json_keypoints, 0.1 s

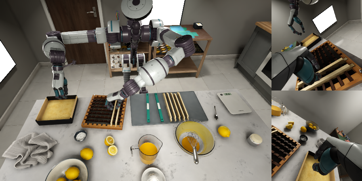R 649 -539 178, 0 -1 -100, 99 -14 0, 15, tips 21 40 153, 30 75 154, 6 76 155. L 695 -217 66, 0 -6 -100, 15 99 -6, 14, tips 21 -40 153, 30 -74 154, 6 -76 155. Base. Camera 1414 -140 913, -71 8 -70, 10 99 0
{"right": {"points": [649.3, -537.8, 298.2, 632.0, -536.2, 178.2, 666.6, -541.1, 178.2], "thumb": [21.4, 40.1, 153.0], "index": [30.0, 75.3, 154.3], "middle": [6.0, 75.6, 154.8]}, "left": {"points": [695.1, -209.6, 185.9, 697.8, -199.9, 65.1, 692.7, -233.8, 67.2], "thumb": [20.6, -40.2, 152.5], "index": [29.8, -74.0, 154.4], "middle": [5.5, -75.9, 154.7]}, "base": [0.0, 0.0, 0.000]}

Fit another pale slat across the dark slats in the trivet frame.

{"right": {"points": [649.0, -537.7, 298.5, 632.0, -536.2, 178.4, 666.1, -541.0, 178.5], "thumb": [21.2, 40.1, 152.9], "index": [30.0, 75.4, 154.3]}, "left": {"points": [694.5, -195.7, 202.9, 697.1, -186.0, 82.1, 692.3, -219.9, 84.2], "thumb": [21.6, -40.2, 153.5], "index": [29.8, -75.0, 154.4], "middle": [5.5, -75.8, 154.7]}, "base": [0.1, 0.1, 0.000]}
